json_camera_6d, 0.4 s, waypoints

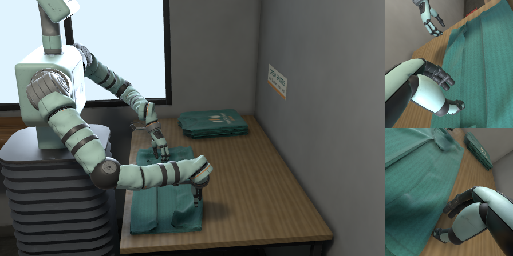R 15 256 1402, 0 93 37, 9 -37 93, 31, tips 13 17 104, 18 61 106, 3 61 105. L -132 125 1636, 0 92 39, -67 -29 68, 30, tips 13 -18 105, 17 -60 105, 3 -60 105. Base. Camera 856, 0 -92 -38
{"right": {"position": [0.015, 0.256, 1.402], "rotation": [-0.996, -0.035, 0.084, 0.091, -0.368, 0.925], "gripper": 0.031, "thumb": [0.013, 0.017, 0.104], "index": [0.018, 0.061, 0.106], "middle": [0.003, 0.061, 0.105]}, "left": {"position": [-0.132, 0.125, 1.636], "rotation": [-0.743, 0.259, -0.617, -0.670, -0.288, 0.685], "gripper": 0.030, "thumb": [0.013, -0.018, 0.105], "index": [0.017, -0.060, 0.105], "middle": [0.003, -0.060, 0.105]}, "base": [0.000, 0.000, 0.000]}

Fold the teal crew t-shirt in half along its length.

{"right": {"position": [0.017, 0.253, 1.408], "rotation": [-0.997, -0.024, 0.070, 0.074, -0.386, 0.920], "gripper": 0.031, "thumb": [0.013, 0.017, 0.104], "index": [0.018, 0.060, 0.106], "middle": [0.003, 0.061, 0.105]}, "left": {"position": [-0.136, 0.131, 1.622], "rotation": [-0.760, 0.253, -0.599, -0.650, -0.284, 0.705], "gripper": 0.030, "thumb": [0.013, -0.018, 0.105], "index": [0.017, -0.060, 0.105], "middle": [0.003, -0.060, 0.106]}, "base": [0.000, 0.000, 0.000]}
